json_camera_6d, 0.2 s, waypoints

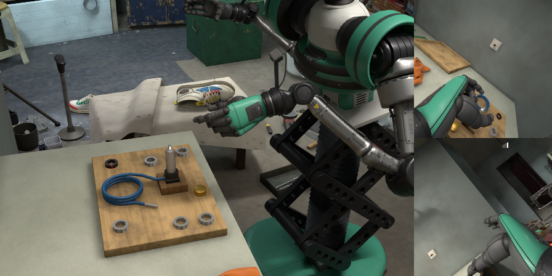R -16 -427 1654, -45 46 -76, -84 -52 17, 96, tips 15 -12 123, 21 106 124, 4 106 125, -13 107 122, -28 104 102. L -3 -56 1148, -82 7 57, 50 -43 76, 33, tips 15 -13 125, 15 -79 126, 6 -44 75, -10 -40 66, -22 -39 60. Base. Camera 1583, 0 -86 -52
{"right": {"position": [-0.016, -0.427, 1.654], "rotation": [0.320, -0.716, -0.621, -0.835, -0.522, 0.172], "gripper": 0.096, "thumb": [0.015, -0.012, 0.123], "index": [0.021, 0.106, 0.124], "middle": [0.004, 0.106, 0.125], "ring": [-0.013, 0.107, 0.122], "little": [-0.028, 0.104, 0.102]}, "left": {"position": [-0.003, -0.056, 1.148], "rotation": [-0.296, -0.902, -0.315, 0.497, -0.427, 0.756], "gripper": 0.033, "thumb": [0.015, -0.013, 0.125], "index": [0.015, -0.079, 0.126], "middle": [0.006, -0.044, 0.075], "ring": [-0.010, -0.040, 0.066], "little": [-0.022, -0.039, 0.060]}, "base": [0.000, 0.000, 0.000]}

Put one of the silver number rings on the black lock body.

{"right": {"position": [-0.016, -0.427, 1.654], "rotation": [0.319, -0.716, -0.621, -0.835, -0.522, 0.172], "gripper": 0.096, "thumb": [0.015, -0.012, 0.123], "index": [0.021, 0.106, 0.124], "middle": [0.004, 0.106, 0.125], "ring": [-0.013, 0.107, 0.122], "little": [-0.028, 0.104, 0.102]}, "left": {"position": [0.036, 0.032, 1.157], "rotation": [-0.518, -0.845, -0.135, 0.508, -0.431, 0.746], "gripper": 0.029, "thumb": [0.015, -0.016, 0.125], "index": [0.015, -0.077, 0.126], "middle": [0.006, -0.044, 0.075], "ring": [-0.010, -0.040, 0.066], "little": [-0.021, -0.039, 0.060]}, "base": [0.000, -0.001, 0.000]}
